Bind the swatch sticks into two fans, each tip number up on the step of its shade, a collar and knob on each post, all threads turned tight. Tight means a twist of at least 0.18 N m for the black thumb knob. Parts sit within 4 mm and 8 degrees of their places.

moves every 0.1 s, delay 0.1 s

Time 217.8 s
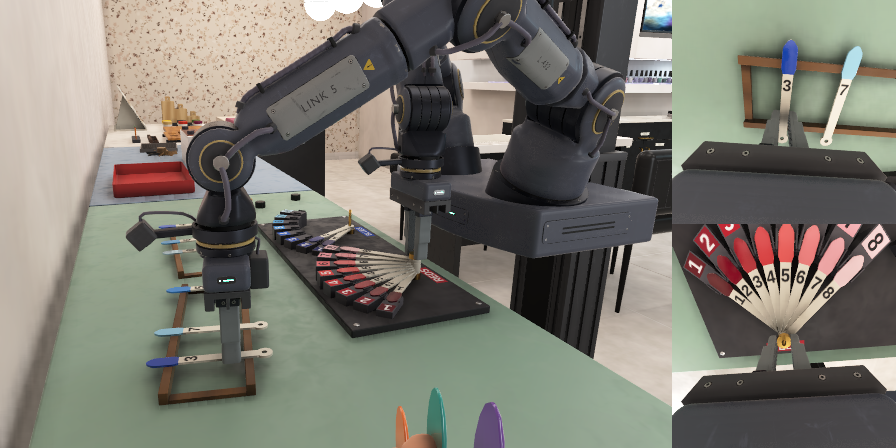C516 R534569450500600500463500593019e527447496 L471578385500600500480500598012e537477399

hold
hold
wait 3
R501499501
R501493501
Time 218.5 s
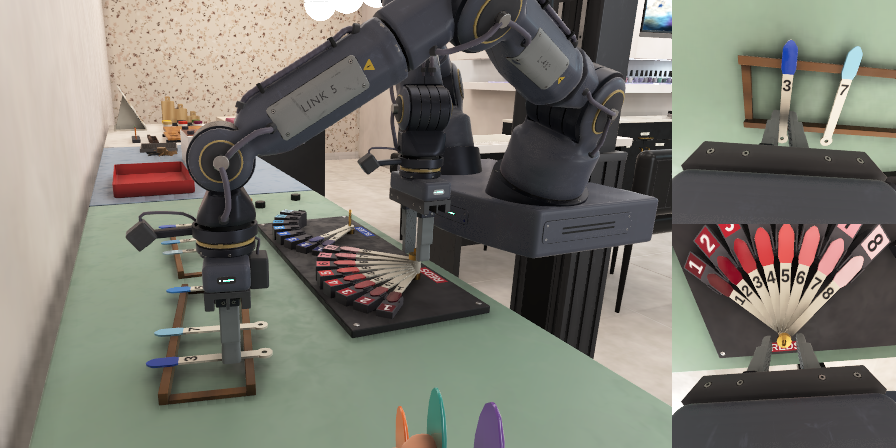C516 R534569450500600500463500593035e527447496 L471578385500600500480500598012e537477399

R500487502
R498485504
R494486506
R485491512
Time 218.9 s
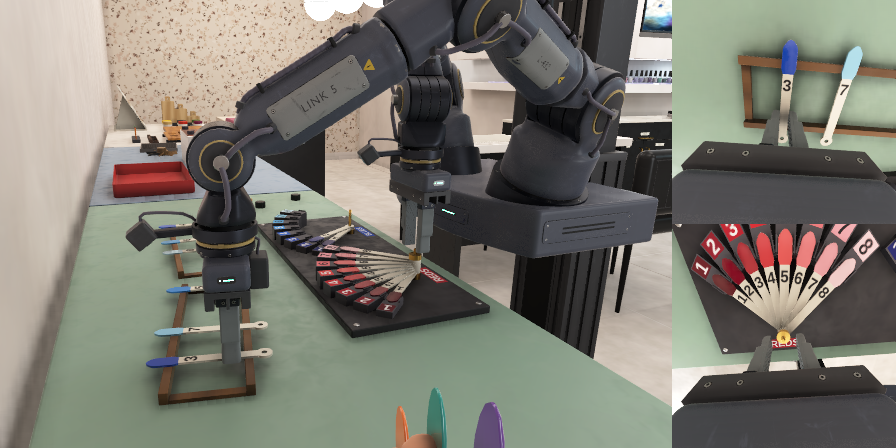C516 R533564451500600500463500593035e526444500 L471578385500600500480500598012e537477399

R476496518500501500490 L500498501
R466499525 L500491501
R460499529 L501482502e505492499
R457499532 L503471508500499500500e510482501
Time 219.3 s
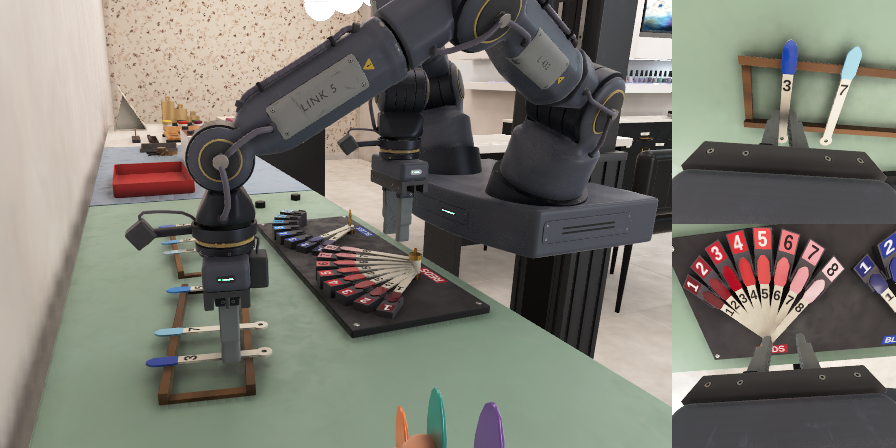C516 R522562459500600500464500593028e518442509 L471575385500600500481500598012e538475399

R459500531 L505465516500498500500
R458500531500501500500 L507469529500497501500
R457499532 L510479540500495501500
R458499532 L512489549499494501500
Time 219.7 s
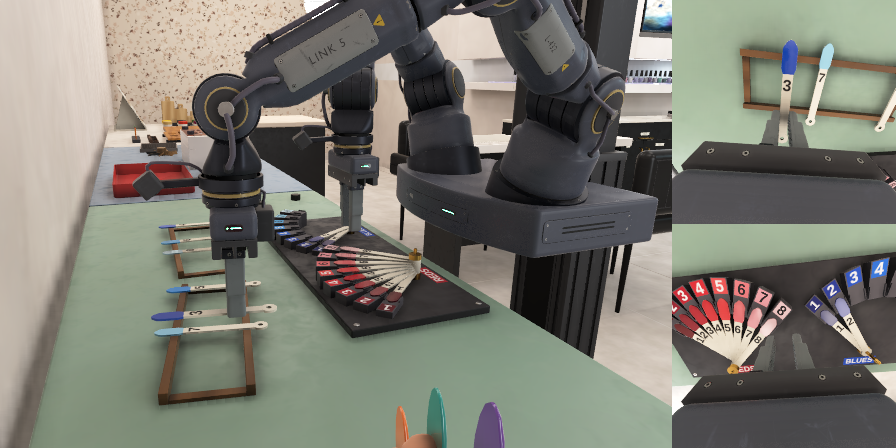C516 R506562470500600500464500593025e511441518 L473564392499600500478500598012e541466401

R458500531500501501500 L513495554499493501500
R458500531 L514499556500493502500
R457499532 L515500557500493502500
R457499531 L514499556500494501500
